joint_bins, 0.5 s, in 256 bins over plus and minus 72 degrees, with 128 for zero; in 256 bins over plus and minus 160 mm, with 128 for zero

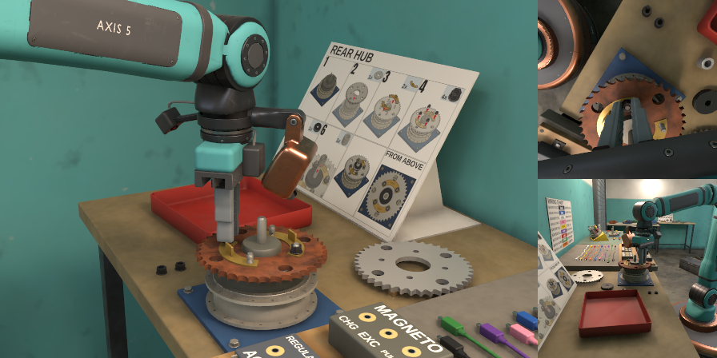R joints -25 -10 114 0 77 66, 499 203 106, 0 0 -100, 66 75 0, 12. Base. Camera 180 -513 438, 44 84 -32, 89 -46 0

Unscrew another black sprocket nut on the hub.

128 128 128 128 128 22 1 128 128 128
